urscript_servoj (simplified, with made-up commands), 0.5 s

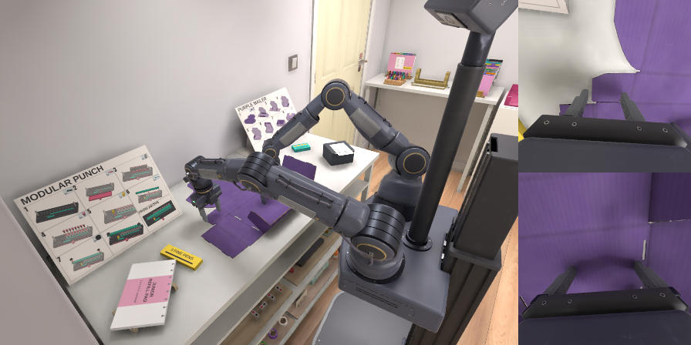R joints -24 57 -13 83 -12 47 34, 528 -60 835, 0 0 -100, -16 -99 0, 110. L joints 2 69 7 42 -22 72 -1, 665 181 853, -2 -10 -99, -16 -98 10, 60. Torso joints 510. Base. Camera -8 797 1594, 49 -69 -54, -84 -54 -6
right: servoj([-0.4159, 1.0007, -0.2210, 1.4458, -0.2084, 0.8164, 0.5986])
right: rq_move(0)
left: servoj([0.0368, 1.2008, 0.1230, 0.7277, -0.3816, 1.2571, -0.0211])
left: rq_move(116)
set_torso([0.510])
set_base([0.000, 0.000, 0.0000])

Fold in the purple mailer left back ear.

right: servoj([-0.4205, 1.0320, -0.2314, 1.4342, -0.2155, 0.8134, 0.6103])
left: servoj([0.0438, 1.2028, 0.1173, 0.7676, -0.3823, 1.2138, -0.0065])
set_torso([0.509])
set_base([0.000, 0.000, -0.0006])
